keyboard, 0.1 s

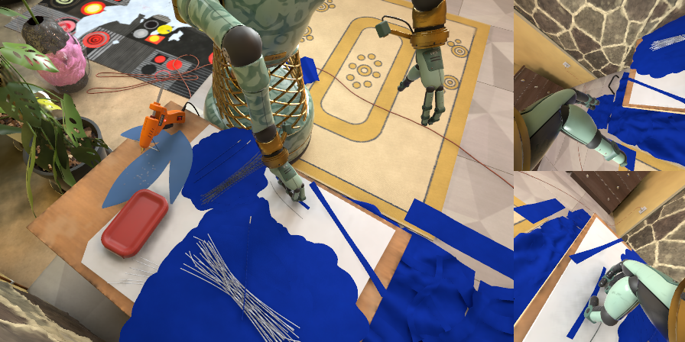R 89 782 435, 0 100 0, 63 0 -78, 12, tips 15 22 91, 14 57 92, 5 36 62. L 328 518 502, 0 100 0, -31 0 95, 81, tips 13 10 103, 18 -89 104, 3 -89 105. Camera 785, 0 84 54, 100 0 0

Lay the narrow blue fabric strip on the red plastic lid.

R> f1
